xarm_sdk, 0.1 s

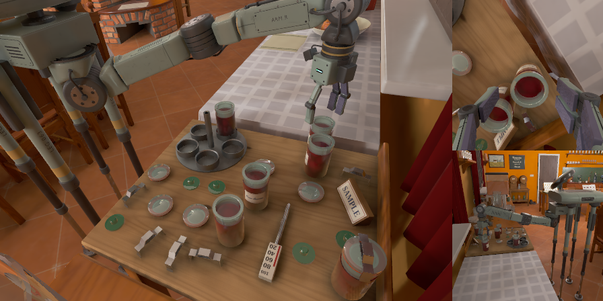R 868 137 134, -1 -1 -100, 59 81 -1, 78. Base. Camera 888 -457 504, -34 67 -66, 91 40 -7
arm.set_servo_cartesian([868.3, 136.8, 133.9, -179.3, -0.4, 143.8])
arm.set_gripper_position(556)
base.move(0.0, 0.0, 0.0)

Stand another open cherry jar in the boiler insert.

arm.set_servo_cartesian([872.4, 137.0, 130.9, -180.0, -0.2, 143.6])
base.move(-0.3, 0.1, 0.0)
